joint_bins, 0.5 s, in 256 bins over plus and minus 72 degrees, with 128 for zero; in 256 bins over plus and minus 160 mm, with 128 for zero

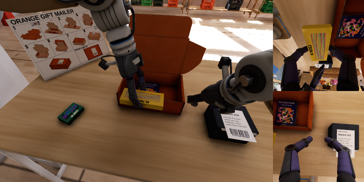R joints 138 16 -110 129 -70 1 -68, 400 -152 136, 50 -1 -87, -1 -100 1, 33, tips 0 -25 146, 0 25 146. L joints 121 11 -99 85 -70 37 -10, 393 40 149, -10 -31 -95, 100 -5 -8, 53, tips 0 34 146, 0 -35 146. Torso joints 413. Base. Head 9 44. Camera 111 12 446, 71 11 -70, 15 -99 0

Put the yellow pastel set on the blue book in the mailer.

128 128 128 128 128 128 128 68 128 128 128 128 128 128 126 105 104 71 129 139 123 77 128 128 128 128 128 128 128 128 128 128 128 128
